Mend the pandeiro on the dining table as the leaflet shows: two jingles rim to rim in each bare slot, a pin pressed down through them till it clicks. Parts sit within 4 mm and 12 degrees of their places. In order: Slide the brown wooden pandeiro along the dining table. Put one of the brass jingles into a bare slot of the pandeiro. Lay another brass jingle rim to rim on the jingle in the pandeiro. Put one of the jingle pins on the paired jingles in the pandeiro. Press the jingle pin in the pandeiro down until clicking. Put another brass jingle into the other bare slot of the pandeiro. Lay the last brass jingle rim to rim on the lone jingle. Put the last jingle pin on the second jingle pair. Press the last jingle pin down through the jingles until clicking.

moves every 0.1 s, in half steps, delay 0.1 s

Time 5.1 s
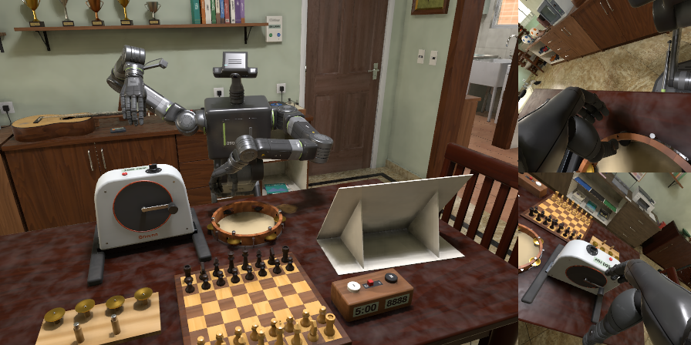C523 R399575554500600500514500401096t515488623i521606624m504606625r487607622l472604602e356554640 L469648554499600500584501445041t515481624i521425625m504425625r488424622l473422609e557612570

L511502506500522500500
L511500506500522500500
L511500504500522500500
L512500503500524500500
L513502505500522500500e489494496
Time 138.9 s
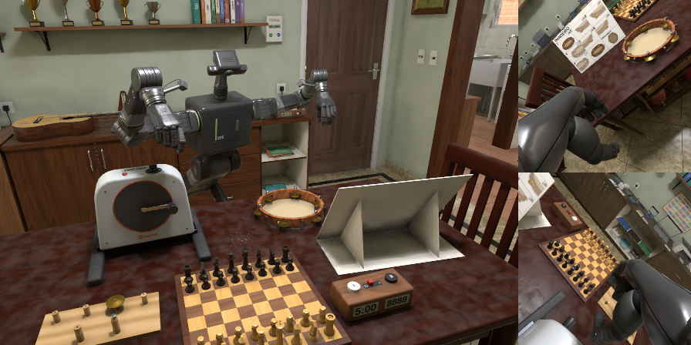C523 R438586491500600500560500420033t515514609i515580611m506543574r490540566l479539560e386588556 L574611664500600500480500598052t515486624i521420626m504420625r487419622l472417609e563601754

B486436529
B485432531
B485431531
B485428532
B485428532
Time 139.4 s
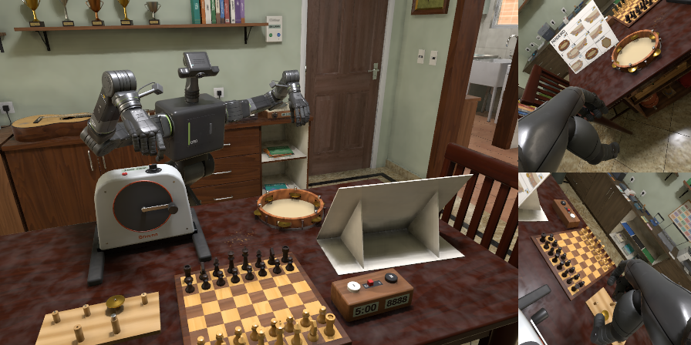C523 R426585476500600500568500427033t515514609i515580611m506543574r490540566l479539560e368588535 L542611663500600500469501595052t515486624i521420626m504420625r487419622l472417609e522601751

B484426533
B484427533
B484428533
B485429532
B485432531
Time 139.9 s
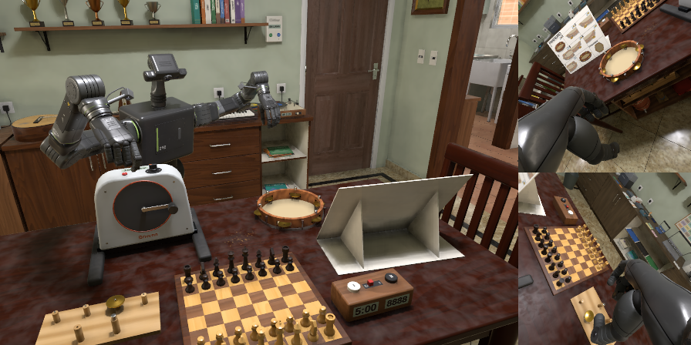C523 R414586457500600500577500436033t515514609i515580611m506543574r490540566l479539560e350588509 L507611657500600500458501591052t515486624i521420626m504420625r487419622l472417609e476601742

B486435530
B486436529
B487441526
B488445524
B489450523
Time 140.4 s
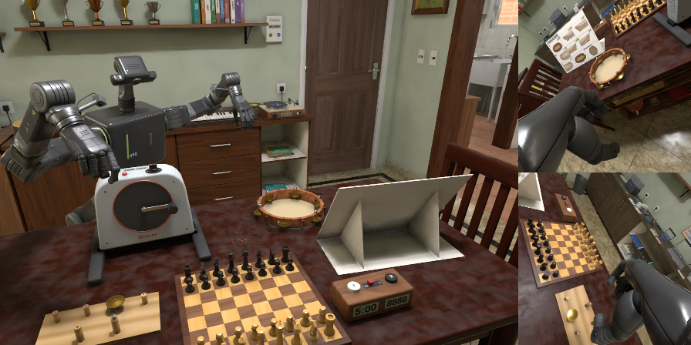C523 R406586440500600500583500444033t515514609i515580611m506543574r490540566l479539560e337588484 L477610648501600500449500586052t515486624i521420626m504420625r487419622l472417609e437601730

B490454521
B491459519
B492466515
B493472513
B494477510
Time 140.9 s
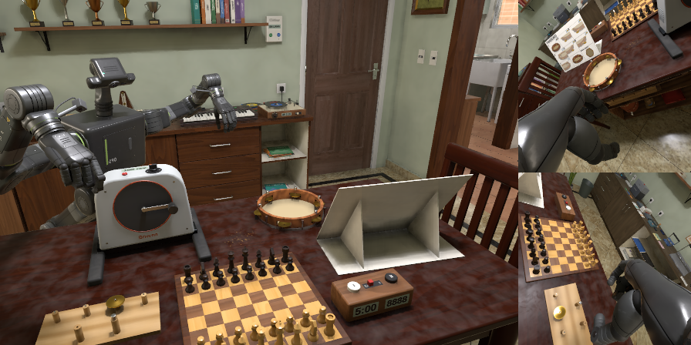C523 R402586428500600500587500450033t515514609i515580611m506543574r490540566l479539560e330588467 L459610641501600500443500582052t515486624i521420626m504420625r487419622l472417609e412601719

B496484507
B498491504
hold
hold
hold
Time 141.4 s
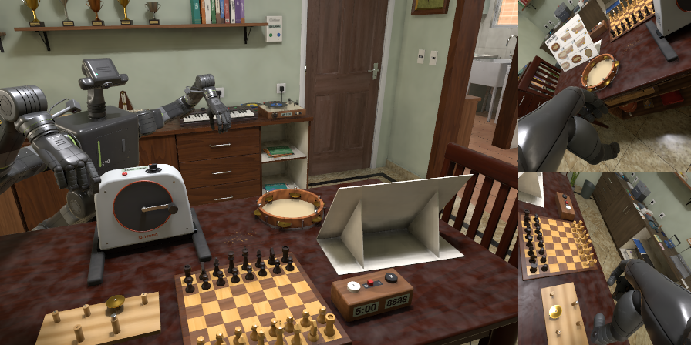C523 R402586425500600500588500452033t515514609i515580611m506543574r490540566l479539560e327588461 L454611639500600500441500581052t515486624i521420626m504420625r487419622l472417609e403601715

hold
hold
R498520501500502500500
R501546502500504500500
R503578501500506500500
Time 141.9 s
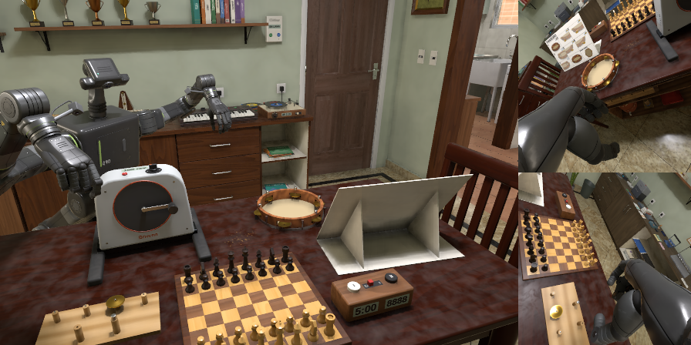C523 R402589425500600500587500451033t515514609i515580611m506543574r490540566l479539560e327589461 L454611639500600500441500581052t515486624i521420626m504420625r487419622l472417609e404601715

R503602503500508500500
R503618503500510500500
R505620502500510500500
R505622502500510500500e459536501
R506622504502512499500e464530503
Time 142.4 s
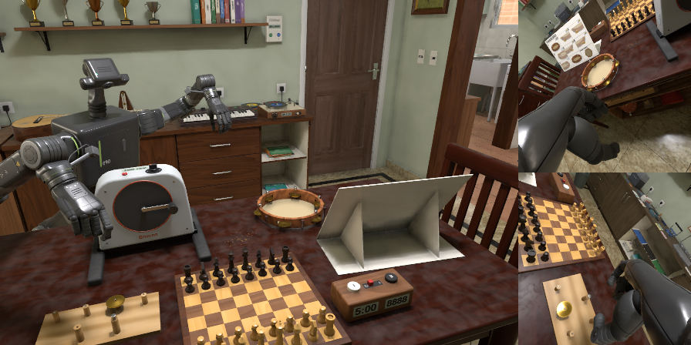C523 R404617426500600500583500444033t515514609i515580611m506543574r490540566l479539560e317601459 L454611639500600500441500581052t515486624i521420626m504420625r487419622l472417609e404601715

R504624505502512499500
R504618505499510498500
R503608503500508500500
R503592501500508500500
R503570503500506500500
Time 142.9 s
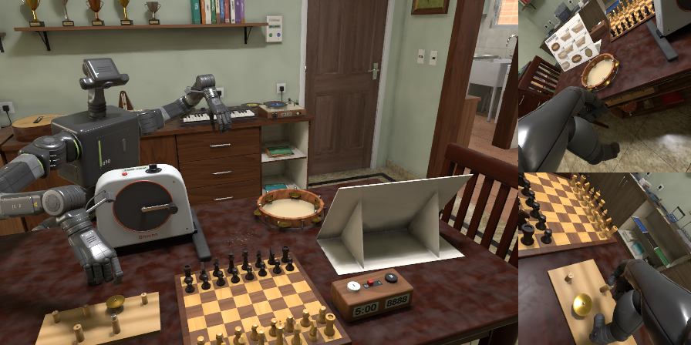C523 R405649426500600500577500436033t515514609i515580611m506543574r490540566l479539560e310610460 L454611639500600500441500581052t515486624i521420626m504420625r487419622l472417609e404601715

R501544502
R500518500499502498500
R498506501
hold
hold
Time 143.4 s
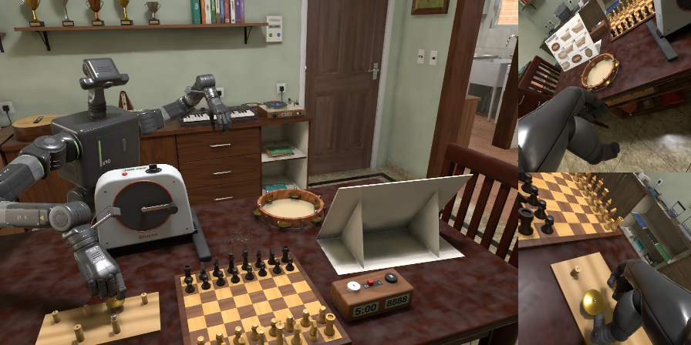C523 R405657427500600500576500434033t515514609i515580611m506543574r490540566l479539560e310613461 L454611639500600500441500581052t515486624i521420626m504420625r487419622l472417609e404601715

R500510500
R500524500t500501499i500500499
R501528502499500503500t500503499i500497499m500500499r500500499
R501524502t500501499i500499498m499500500
R501520502m499500500
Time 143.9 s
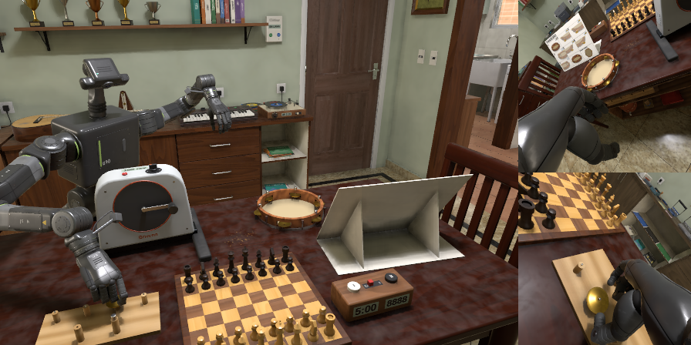C523 R406662427499600500576500434031t515515608i516578610m506543574r490540566l479539560e310614461 L454611639500600500441500581052t515486624i521420626m504420625r487419622l472417609e404601715

R498516501m500500501
R498508501m501500500
Rr500500501
hold
Rt501502498i501498499
Rt501508498i501492499
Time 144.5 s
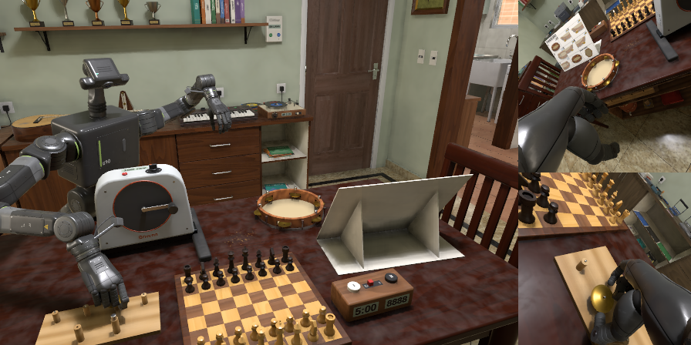C523 R406665427499600500576500434030t515515608i516578608m506543574r490540566l479539559e310615461 L454611639500600500441500581052t515486624i521420626m504420625r487419622l472417609e404601715

Rt502511499i502489500
Rt501510500i501491500
Rt500502499i500498498m500500499r500501499
R498502501t500501499i500498498m500500497r500500497l500500498
Rt501502499i501496498
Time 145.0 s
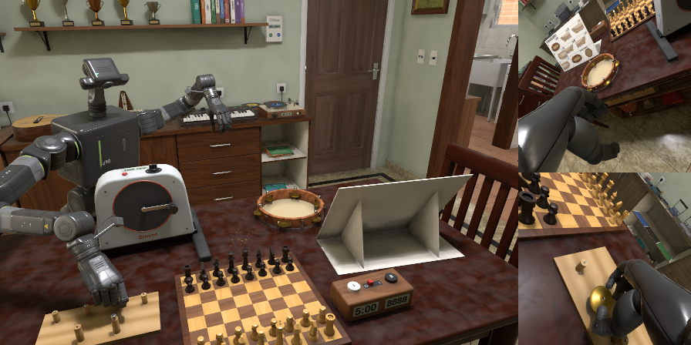C523 R406665427499600500576500434018t516524606i517571607m506544573r490540565l479539559e310615461 L454611639500600500441500581052t515486624i521420626m504420625r487419622l472417609e404601715

Rt501503499i501494498m500500497r500500497l501500497
Rt501505499i501493498m500500497r500500497
Rt501505499i501492498m500500497r500500497l501501498
Rt500506500i501492498m500500497r500500497l500500498
Rt500506499i501491497m500500497r500500497l500500498
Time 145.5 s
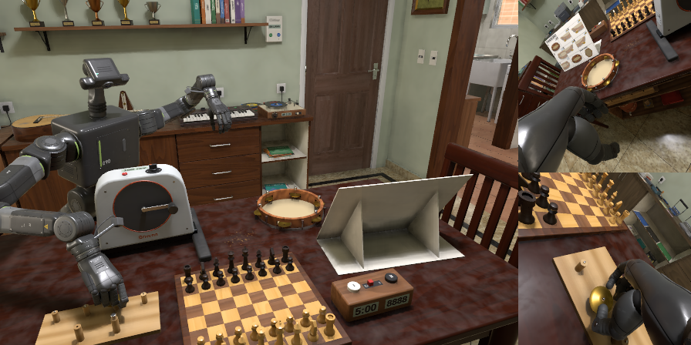C523 R406665427499600500576500434015t517527604i517570607m507544569r490540561l479540556e310615461 L454611639500600500441500581052t515486624i521420626m504420625r487419622l472417609e404601715

Rt501505500i502491497m500500497r500501497l500500498
Rt501504500
R496498502t500498502i500498500m500500501r500500501l501500500
R495496504500498500500t499489505i498507502m500500505r500500504l500500503
R495492504t498484505i498514503m500500506l500499503
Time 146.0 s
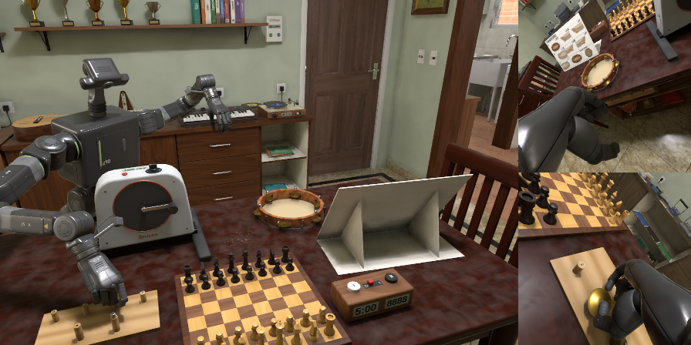C523 R405665427499600500576500435009t517531605i518566607m507544566r491540559l479540554e310615461 L454611639500600500441500581052t515486624i521420626m504420625r487419622l472417609e404601715

R495492504t498485504i498514503m500500506r499501505
Rt499489501m500500504l500500502
Rt499495500r500500502l500500502
R500496500t500498500r500500502
Rl501500502
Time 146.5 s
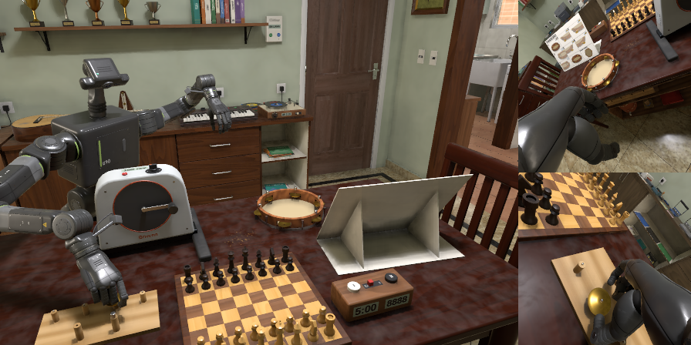C523 R405664428499600500576500435034t515513609i515580610m507543574r490541565l478539558e309614461 L454611639500600500441500581052t515486624i521420626m504420625r487419622l472417609e404601715

Rt500501500
hold
Rr500499500
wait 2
R495498504499498498500
R494498505501496497500
R494502505
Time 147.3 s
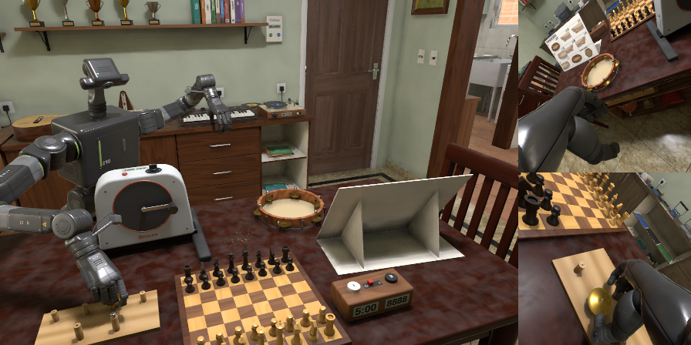C523 R405663428500600500577500436033t515514609i515580610m507543574r490540566l479539559e309614461 L454611639500600500441500581052t515486624i521420626m504420625r487419622l472417609e404601715

R497506503
R499510503
R500508500
R500504500
hold
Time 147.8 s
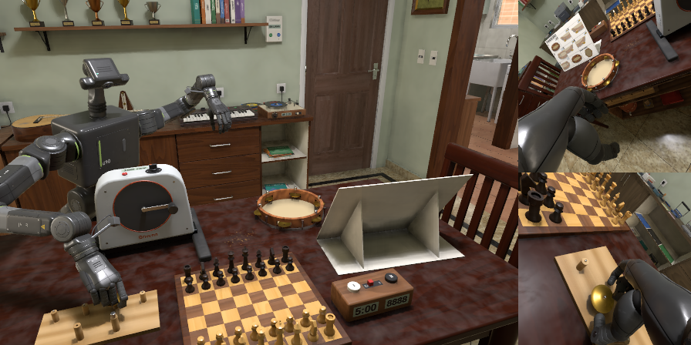C523 R404665428500600500577500436033t515514609i515580610m507543574r490540566l479539559e308614461 L454611639500600500441500581052t515486624i521420626m504420625r487419622l472417609e404601715

R498500501t501503497i501497497
Rt501509497i501492497
Rt502512498i502488498
Rt501511500i501489500
Rt500501499i500499499
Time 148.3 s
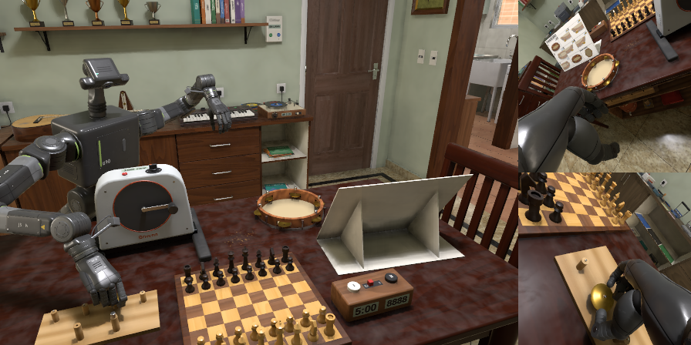C523 R404665428501600500577500436023t516520607i517573608m507543574r490540566l479539559e308615461 L454611639500600500441500581052t515486624i521420626m504420625r487419622l472417609e404601715

Rt500501499i500498498m500500498r500501498l500500499
Rt500502498m500500497r500500497l500500498
Rt501504499i501495499m500500497r500500497l500500497
Rm500500497r500500497
hold
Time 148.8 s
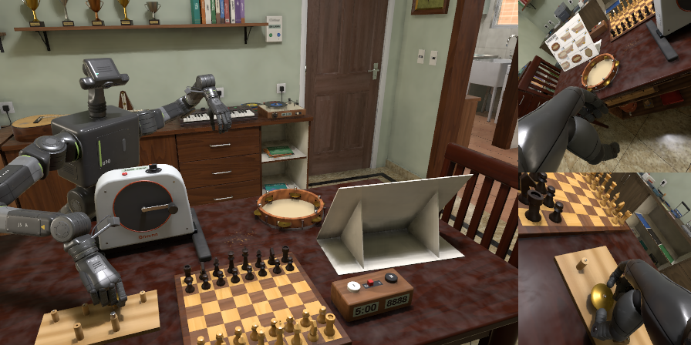C523 R404665428501600500577500436023t516520606i517573607m507543571r490540563l479539557e308615461 L454611639500600500441500581052t515486624i521420626m504420625r487419622l472417609e404601715

Rm500500497r500501498l500501498
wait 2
R501492502
R501484502e501488497
R501472502
R500460500t501505499i501494498r500501498l501500499
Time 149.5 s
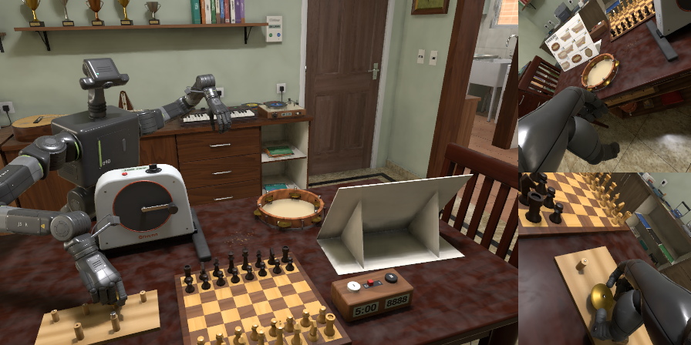C523 R404664428500600500577500436023t516520606i517573608m507543567r490541561l478540555e308614461 L454611639500600500441500581052t515486624i521420626m504420625r487419622l472417609e404601715

R497442499t500506499m500501499
R497426499
R498412496500496500500t500508498i501493497m500501498r500500499l500501499
R500404496500494500500
R499396494500492500500t501509498i501491497m500500498r499501498l500501498
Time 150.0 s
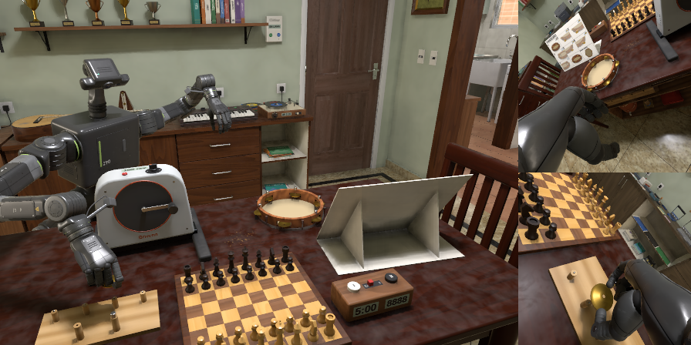C523 R404648428501600500578500437023t516521607i517573608m507545566r490542559l479540554e308610461 L454611639500600500441500581052t515486624i521420626m504420625r487419622l472417609e404602715

R499392494500492500500
R499388494500490500500
R499390494501490502500t501509497m500500498r500501499e530464498
R498390495499492503500e539462498
R498390495498492501500e539462500
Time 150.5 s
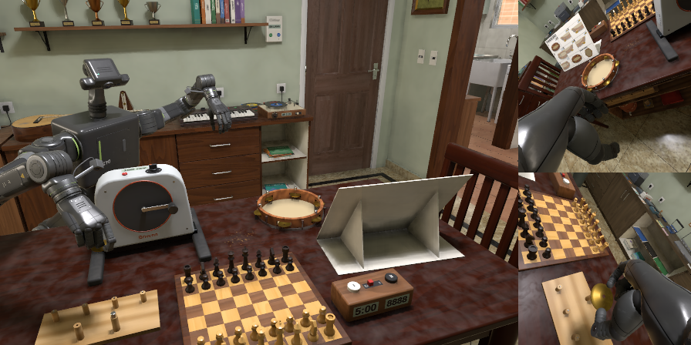C523 R404620426500600500583500444023t517521607i516573608m507545564r490543557l478541552e314603460 L454611639500600500441500581052t515486624i521420626m504420625r487419622l472417609e404602715

R499396494500490500500
R499400494500492500500
R500412496500494500500
R498426496500494500500
R498446496
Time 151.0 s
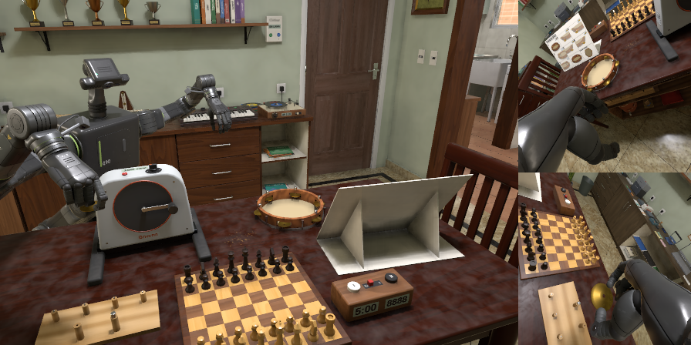C523 R404594425500600500587500450023t517521607i516573608m507545563r490543557l478541552e326592460 L454611639500600500441500581052t515486624i521420626m504420625r487419622l472417609e404601715

R499462498498498501500
R498480501498498501500
R498492501
hold
hold
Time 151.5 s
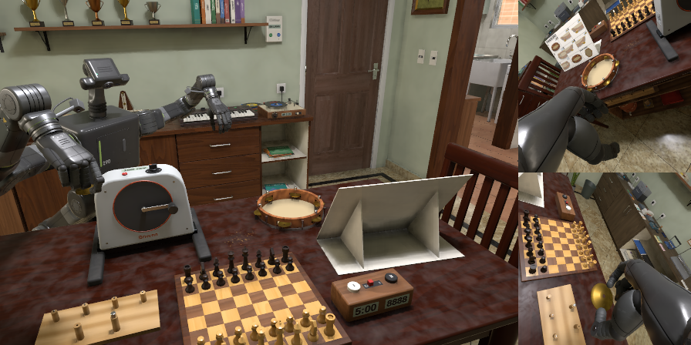C523 R404585424500600500588500452023t517521607i516573608m507545563r490543557l478541552e330587462 L454611639500600500441500581052t515486624i521420626m504420625r487419622l472417609e404601715

hold
B501503499
B502509496
B504516493
B506522490
B507528487
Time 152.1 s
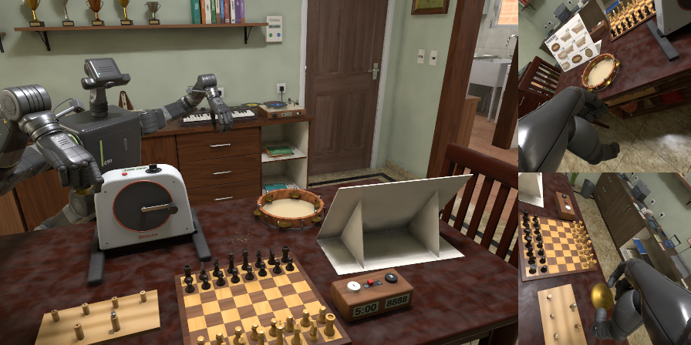C523 R404586425500600500587500451023t517521607i516573608m507545563r490543557l478541552e331587464 L457610640501600500442500582052t515486624i521420626m504420625r487419622l472417609e407601717

B509535484
Rt500509498i502490496r500500499l500501499 B511540482
B512545479
B513550477
B514555475
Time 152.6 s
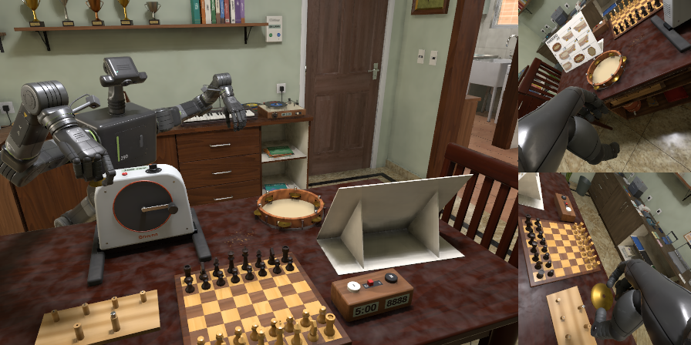C523 R407585436500600500584500446023t517521607i517573608m507545563r490543556l478542551e337587479 L473611647500600500447500585052t515486624i521420626m504420625r487419622l472417609e428601726

B516558474
B517562472
B518565470
B518567469
B519570468
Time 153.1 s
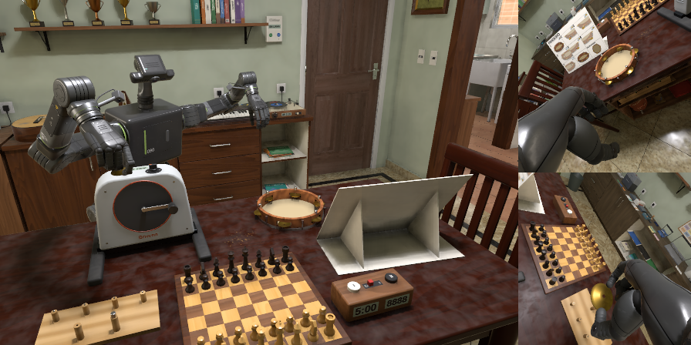C523 R414585452500600500578500438023t517521607i517573608m507545563r490543556l478542551e348587502 L501611655500600500456500590052t515486624i521420626m504420625r487419622l472417609e464601739

B519570468
B520571467
B520571468
B520570468
B519570468
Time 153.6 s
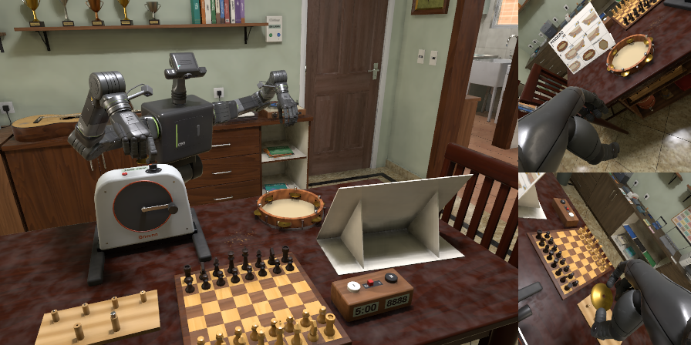C523 R424585471500600500570500429023t517521607i517573608m507545563r490543556l478542551e365587527 L535611662500600500467500594052t515486624i521420626m504420625r487419622l472417609e508601749

B518568469
B518566470
B518562471
B516559473
B515556475
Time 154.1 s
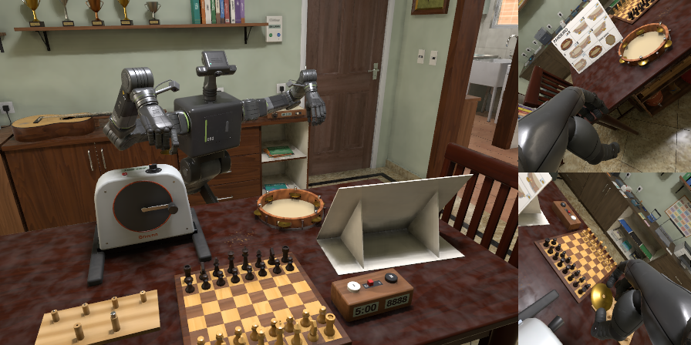C523 R436585487500600500562500421023t517521607i517573608m507545563r490543556l478542551e383587550 L568611665500600499478501598052t515486624i521420626m504420625r487419622l472417609e551601754

B513550477
B512546479
B511540481
B510536484
B508530487
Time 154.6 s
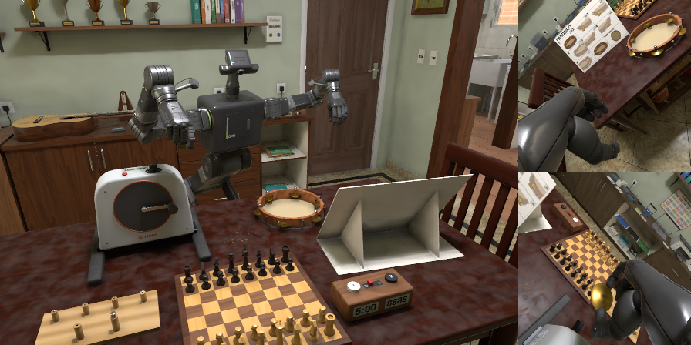C523 R446585498500600500555500417023t517521607i517573608m507545563r490543556l478542551e398587565 L592611664500600500486500599052t515486624i521420626m504420625r487419622l472417609e582601754

B505523490
B504516492
B502510495
hold
hold
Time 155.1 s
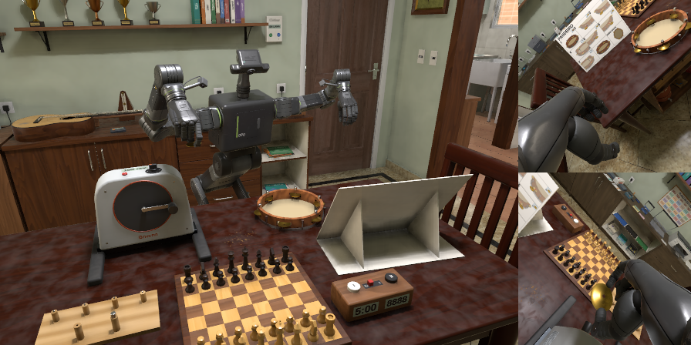C523 R450585502500600500552500415023t517521607i517573608m507545563r490543556l478542551e405587571 L602611663500600500490500599052t515486624i521420626m504420625r487419622l472417609e596601754

hold
hold
hold
R503498503
R513508505500496500500
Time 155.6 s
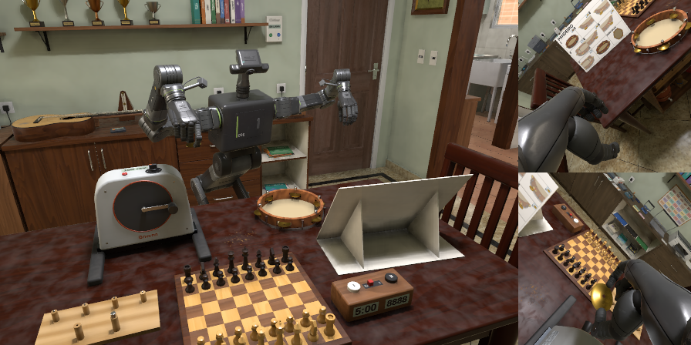C523 R450585502500600500552500415023t517521607i517573608m507545563r490543556l478542551e405587571 L602611663500600500490500599052t515486624i521420626m504420625r487419622l472417609e596601754

R529522507500490500500
R551536510500484500500
R567546514500480500500
R579554515500476500500
R586560516499474498500
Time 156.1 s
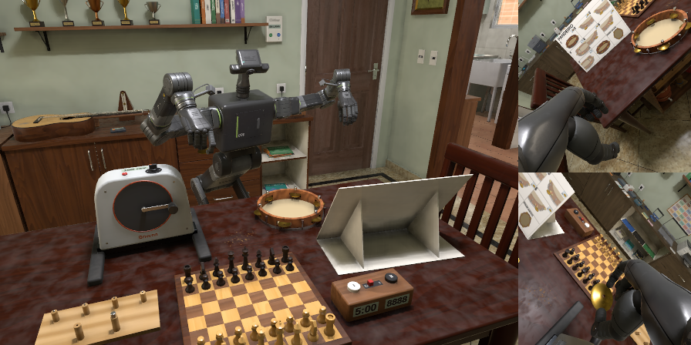C523 R460593504499600500561500420023t517521607i517573608m507545563r490543556l478542551e407591570 L602611663500600500490500599052t515486624i521420626m504420625r487419622l472417609e596601754

R589562517499474498500
R589562517500474500500
R589562517500474500500e533524490
R587564518501474497500
R582566518501474497500
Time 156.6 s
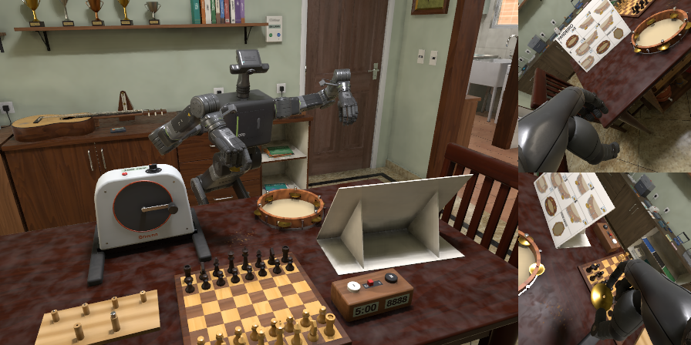C523 R484610508499600500578501437023t517521607i517573608m507545563r490543556l478542551e414599567 L602611663500600500490500599052t515486624i521420626m504420625r487419622l472417609e596601754

R579570515500474500500
R570572515500476500500
R563574514499478498500
R553574511499482498500
R546574510499484498500
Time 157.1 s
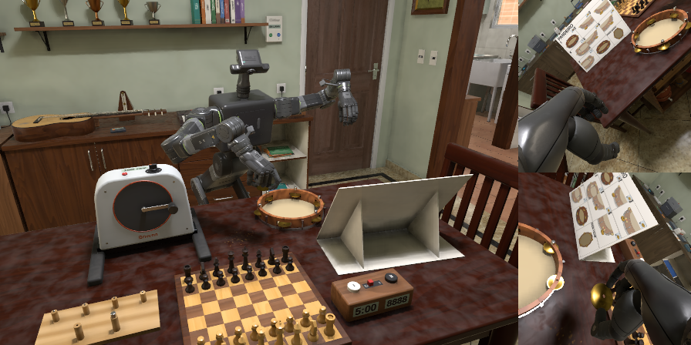C523 R504629512500600500590501456023t517521607i517573608m507545563r490543556l478542551e425608565 L602611663500600500490500599052t515486624i521420626m504420625r487419622l472417609e596601754

R541576508499486498500
R538578507500486500500e526530504
R532572508500488500500
R527564506499490498500
R519548504499492498500
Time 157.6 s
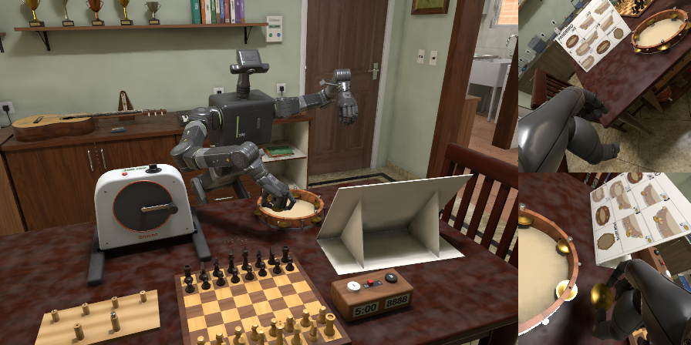C523 R516650514500600500595501469023t517521607i517573608m507545563r490543556l478542551e432617566 L602611663500600500490500599052t515486624i521420626m504420625r487419622l472417609e596601754

R512532503500494500500
R505516502
hold
hold
hold
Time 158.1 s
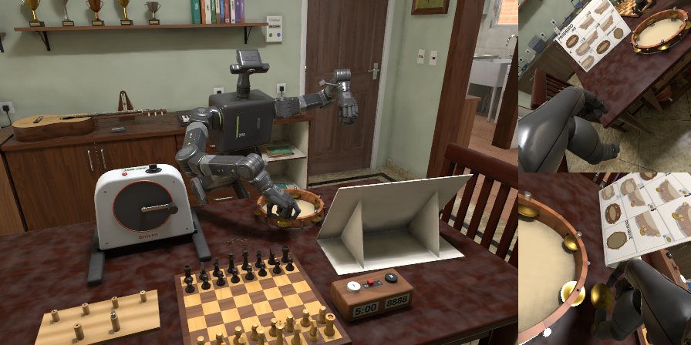C523 R519658515500600500596500473023t517521607i517573608m507545563r490543556l478542551e436621566 L602611663500600500490500599052t515486624i521420626m504420625r487419622l472417609e596601754

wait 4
R496496502
hold
hold
hold
R496514502
R496530502497498499500
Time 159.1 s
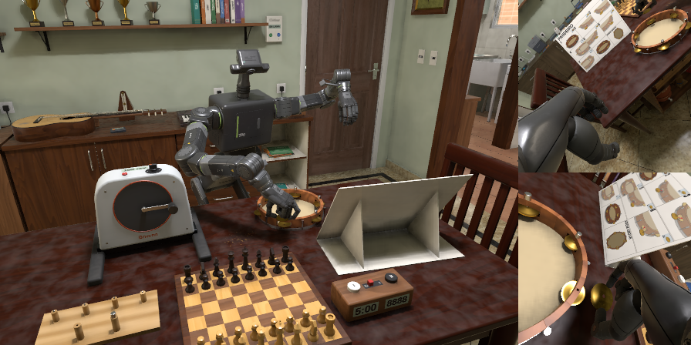C523 R519658515500600500596500473023t517521607i517573608m507545563r490543556l478542551e435621566 L602611663500600500490500599052t515486624i521420626m504420625r487419622l472417609e596601754

R495536502
R495534504
R495530504
R498526505
hold
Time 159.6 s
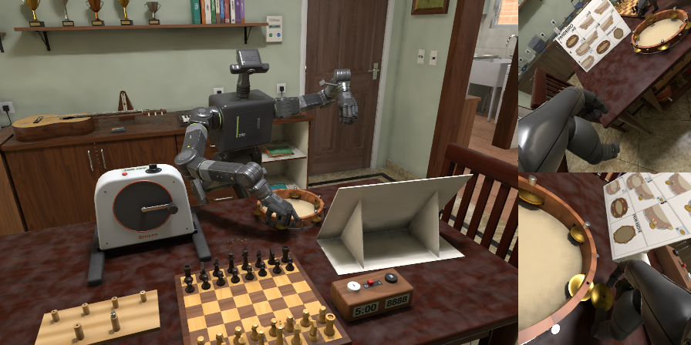C523 R518666515500600499597500474023t517521607i517573608m507545563r490543556l478542551e434625567 L602611663500600500490500599052t515486624i521420626m504420625r487419622l472417609e596601754

R499502503
R498498501
hold
hold
R501498506502502499500
R502498510503502501500
